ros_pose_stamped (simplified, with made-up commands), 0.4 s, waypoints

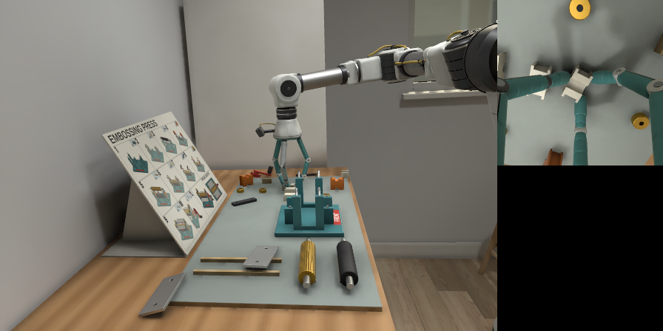R 429 -511 23, 0 0 -100, -39 -92 0, 26, tips 0 -19 200, 17 10 199, -16 10 199. Base. Camera 556 721 379, -1 -97 -23, -100 2 -6
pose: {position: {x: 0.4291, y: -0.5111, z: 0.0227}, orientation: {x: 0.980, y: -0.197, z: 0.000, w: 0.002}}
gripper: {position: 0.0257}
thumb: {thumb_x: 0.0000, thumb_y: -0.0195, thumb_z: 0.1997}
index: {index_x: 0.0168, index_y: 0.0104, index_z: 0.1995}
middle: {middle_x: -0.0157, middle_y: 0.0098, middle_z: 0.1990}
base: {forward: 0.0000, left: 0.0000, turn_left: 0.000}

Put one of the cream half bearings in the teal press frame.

pose: {position: {x: 0.4269, y: -0.4973, z: 0.0526}, orientation: {x: 0.980, y: -0.197, z: 0.000, w: 0.002}}
gripper: {position: 0.0117}
thumb: {thumb_x: 0.0000, thumb_y: -0.0140, thumb_z: 0.1982}
index: {index_x: 0.0145, index_y: 0.0069, index_z: 0.1987}
middle: {middle_x: -0.0167, middle_y: 0.0068, middle_z: 0.1990}
base: {forward: 0.0000, left: 0.0004, turn_left: 0.000}
